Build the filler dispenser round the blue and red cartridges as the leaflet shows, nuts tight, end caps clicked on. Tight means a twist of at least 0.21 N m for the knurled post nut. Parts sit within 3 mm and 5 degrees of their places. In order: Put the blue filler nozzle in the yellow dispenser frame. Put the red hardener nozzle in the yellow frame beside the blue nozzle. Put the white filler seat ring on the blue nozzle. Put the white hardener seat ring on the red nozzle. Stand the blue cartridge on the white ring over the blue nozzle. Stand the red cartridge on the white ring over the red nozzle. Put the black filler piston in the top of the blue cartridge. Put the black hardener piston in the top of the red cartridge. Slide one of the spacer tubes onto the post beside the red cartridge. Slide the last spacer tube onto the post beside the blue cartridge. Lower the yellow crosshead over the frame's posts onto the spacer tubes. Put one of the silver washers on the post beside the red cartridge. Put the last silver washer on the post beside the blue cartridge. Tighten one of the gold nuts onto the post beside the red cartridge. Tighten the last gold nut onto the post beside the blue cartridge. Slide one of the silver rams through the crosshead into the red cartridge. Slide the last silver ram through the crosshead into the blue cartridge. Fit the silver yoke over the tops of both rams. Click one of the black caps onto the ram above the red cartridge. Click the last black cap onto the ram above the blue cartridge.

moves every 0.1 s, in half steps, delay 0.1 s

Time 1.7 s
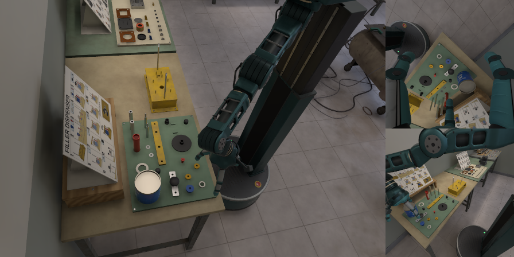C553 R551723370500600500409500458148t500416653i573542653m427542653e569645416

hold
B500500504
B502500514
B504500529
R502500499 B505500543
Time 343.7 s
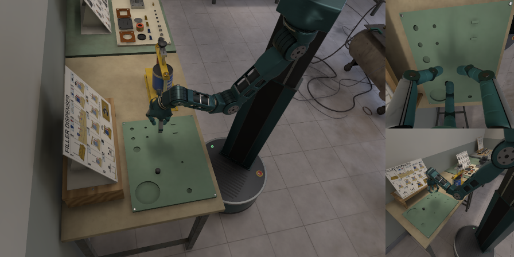C553 R497761441500600500593501464034t500475652i522513652m478513653e571727456

R506558397497490500500
R506558397497490500500
R506556403500490500500
R506556411500490500500
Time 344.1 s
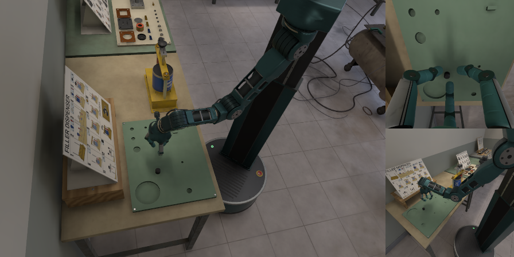C553 R498773420500600500595500470034t500475652i522513652m478513653e571724447

R504552435499492501500
R502548465499496501500
R502534487
R500516497
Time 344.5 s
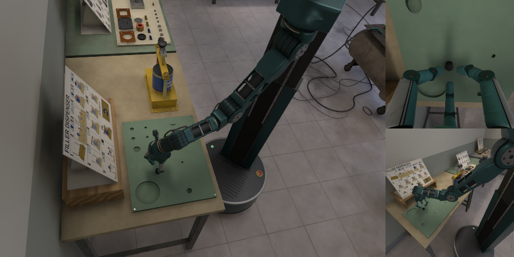C553 R499785406500600500597500475034t500475652i522513652m478513653e569720440

hold
hold
hold
R497514500
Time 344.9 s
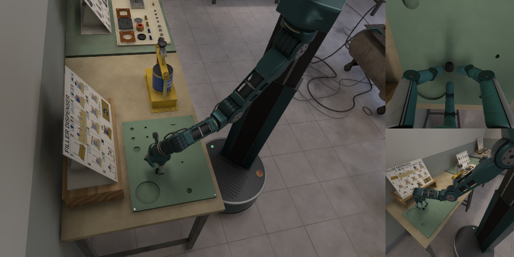C553 R499787405500600500597500475034t500475652i522513652m478513653e569719439

R497530500
R497538500
R500534500
R500526500
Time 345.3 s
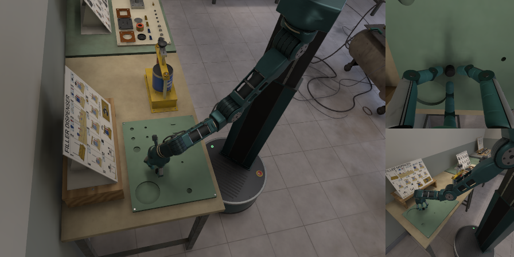C553 R498792405500600500597500475034t500475652i522513652m478513653e568718438

R500518500
R500510500
hold
hold
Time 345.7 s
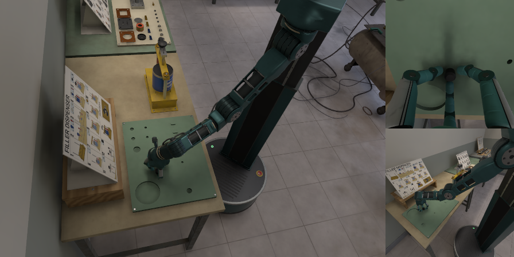C553 R498796405500600500597500475034t500475652i522513652m478513653e566716438

hold
Rt500504500i496498500m505497499
hold
Rt500504500i496498500m505497500
Rt500504500i496498500m504498500
Rt500504500i496498500m504498500
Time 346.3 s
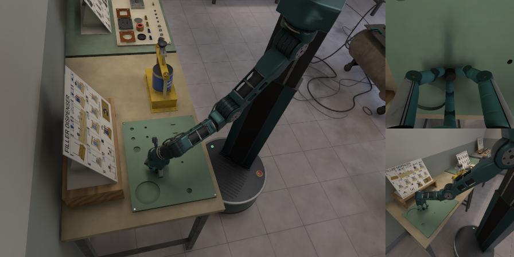C553 R498796405500600500597500475025t500479652i519511652m482510652e566716438

Rt500504500i496498500m504497500
Rt500501500i498499499m502499499
Rt500505497i493496496m507496496
Rt500509495i488493493m512493493
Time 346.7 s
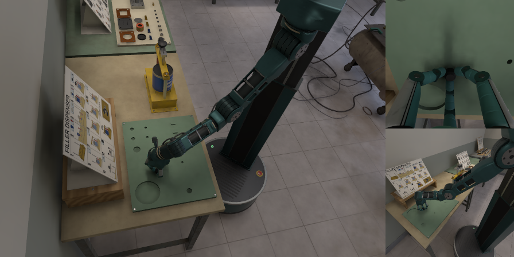C553 R498796405500600500597500475021t500481653i517510653m484509653e566716438

Rt500510495i486492493m514492492
R500490506
R500474514
R498458535500504500500
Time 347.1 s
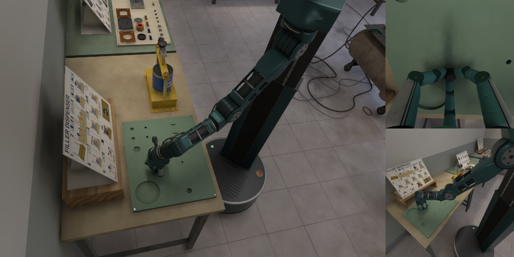C553 R498794406500600500597500475019t500483651i516509652m485509652e567717438

R499446562500506500500
R499442582500508500500
R498440593499510499500
R497440595500510497500
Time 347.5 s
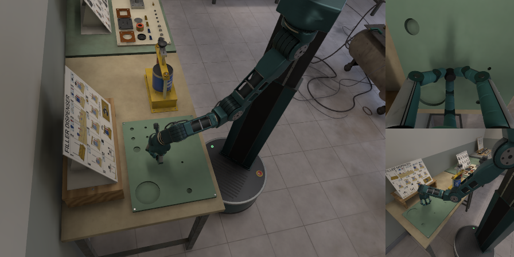C553 R498783419499600500596501471018t500483651i516509652m485509652e572724446

R497440595501510499500
R497440592501510499500
R497438595501510499500
R497438595501510499500
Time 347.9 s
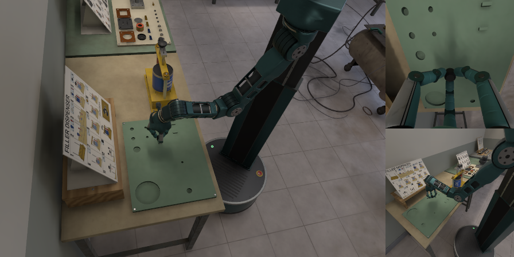C553 R497771438500600499593500464018t500483651i516509652m485509652e574728455

R497438595501512499500
R497440592500512500500
R497438592500510500500
R497438592501510499500
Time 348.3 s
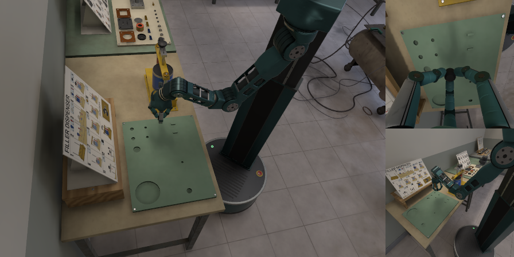C553 R497758458500600499590500457018t500483651i516509652m485509652e572729462

R496438593501512499500
R496440593501512499500
R497438595501510499500
R498438593500510500500
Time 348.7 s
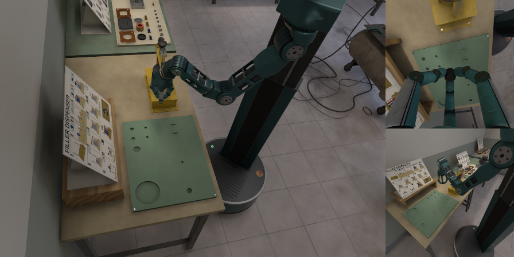C553 R496746477500600500587500450018t500483651i516509652m485509652e567726469

R497438592500512500500
R498438593501512499500
R497438592501510499500
R497440595500510500500
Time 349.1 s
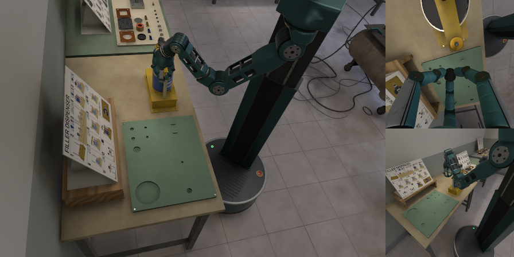C553 R496733496500600500582500443018t500483651i516509652m485509652e560720479

R497438595501510501500
R497440592501510499500
R497442586501510499500
R499454574500510500500
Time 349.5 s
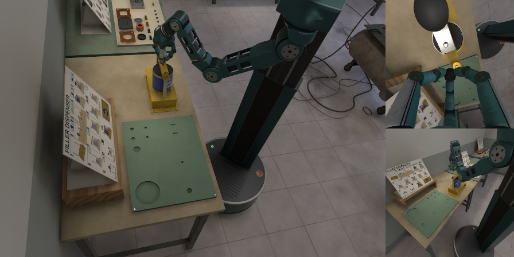C553 R495721515501600500578499438018t500483651i516509652m485509652e553712490

R499474557501508501500
R499490534
R500498514
hold
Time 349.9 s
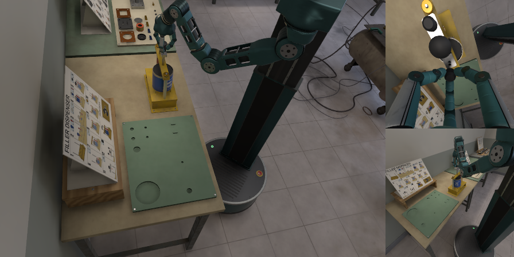C553 R495716525500600500575500434018t500483651i516509652m485509652e550706497

hold
R501506507499500499500t500511495i483491491m516491491
R501510516500500497500t500518490i475486483m525486483
R501514518500500497500t500521488i471484480m528484480
